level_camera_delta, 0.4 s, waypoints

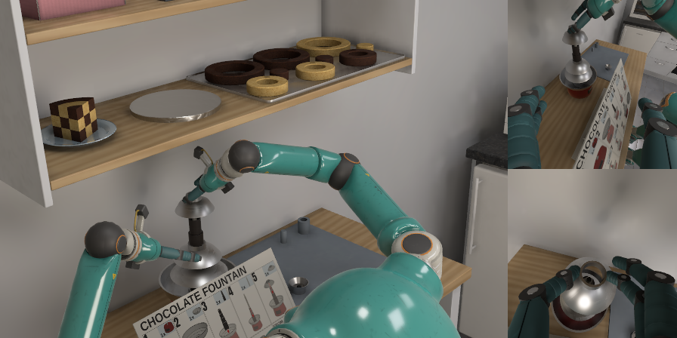R -179 756 1606, -57 62 53, 54 -20 82, 38, tips 0 -25 146, 12 36 147, -12 25 148. L -219 749 1304, 30 56 77, 93 0 -36, 126, tips 0 75 145, 12 -74 147, -12 -74 147. Base. Camera 2002, -1 40 92, 100 4 0

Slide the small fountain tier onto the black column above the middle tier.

R497545500500498500485t500511496i500500500m500482494 L500500500 B500500500
